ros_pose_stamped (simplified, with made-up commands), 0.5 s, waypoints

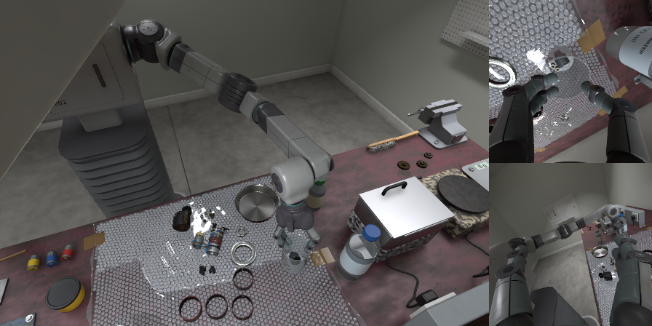R 418 -55 479, -6 100 -7, 93 3 -37, 126, tips 0 -75 146, 12 74 147, -12 74 147. L 711 489 112, 25 8 -97, 63 74 22, 35, tips 0 25 145, 12 -27 147, -12 -26 147. Camera 997 254 800, -66 21 -72, 33 94 -2
right_pose: {position: {x: 0.4180, y: -0.0552, z: 0.4795}, orientation: {x: -0.594, y: -0.427, z: -0.364, w: 0.576}}
right_gripper: {position: 0.1261}
right_thumb: {thumb_x: 0.0000, thumb_y: -0.0749, thumb_z: 0.1456}
right_index: {index_x: 0.0115, index_y: 0.0736, index_z: 0.1467}
right_middle: {middle_x: -0.0115, middle_y: 0.0736, middle_z: 0.1467}
left_pose: {position: {x: 0.7114, y: 0.4886, z: 0.1122}, orientation: {x: 0.352, y: 0.927, z: 0.081, w: 0.103}}
left_gripper: {position: 0.0348}
left_thumb: {thumb_x: 0.0000, thumb_y: 0.0255, thumb_z: 0.1451}
left_index: {index_x: 0.0115, index_y: -0.0272, index_z: 0.1466}
left_middle: {middle_x: -0.0115, middle_y: -0.0257, middle_z: 0.1466}

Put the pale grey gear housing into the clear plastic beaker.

right_pose: {position: {x: 0.4181, y: -0.0553, z: 0.4795}, orientation: {x: -0.594, y: -0.428, z: -0.364, w: 0.576}}
left_pose: {position: {x: 0.6946, y: 0.4823, z: 0.1661}, orientation: {x: 0.349, y: 0.920, z: 0.111, w: 0.137}}
left_gripper: {position: 0.0593}
left_thumb: {thumb_x: 0.0000, thumb_y: 0.0406, thumb_z: 0.1451}
left_index: {index_x: 0.0115, index_y: -0.0404, index_z: 0.1466}
left_middle: {middle_x: -0.0115, middle_y: -0.0397, middle_z: 0.1466}
